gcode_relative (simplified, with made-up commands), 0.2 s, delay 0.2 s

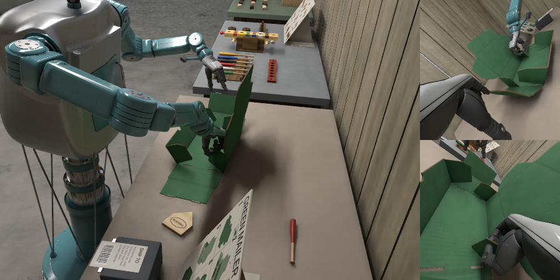R 485 35 46, 2 -1 -100, 59 81 0, 0, tips 18 37 106, 19 50 109, 6 45 61. L 419 416 117, 30 -22 -93, -70 61 -37, 64, tips 15 8 124, 15 -97 126, 6 -44 74. Base. Camera 685 -1021 777, -17 83 -53, 98 22 3

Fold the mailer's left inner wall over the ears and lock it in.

T1 M100 (index) 1.0 -1.0 -1.1
T2 G91 G1 X-5.2 Y-4.9 Z-14.5 A-10.3 B5.4 C1.4 S63.5
